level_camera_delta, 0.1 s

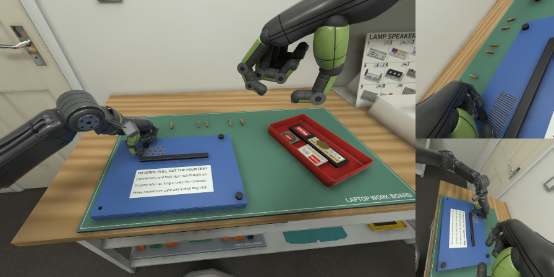R 96 121 209, 0 100 0, -88 0 47, 18, tips 17 24 106, 17 70 108, 7 44 74, -10 40 66, -21 39 59. L -193 385 369, 0 100 0, -43 0 -90, 17, tips 17 -24 106, 17 -69 108, 6 -43 74, -10 -40 66, -21 -39 59. Base. Head -7 43. Camera 1202, 0 68 73, 100 0 0

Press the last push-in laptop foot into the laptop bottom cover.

R500500500500500500501t500500500i500500500m500500500r500500500l500500500 L499499501502499504501t501500501i500500500m500500500r500500500l500501501 B500500500
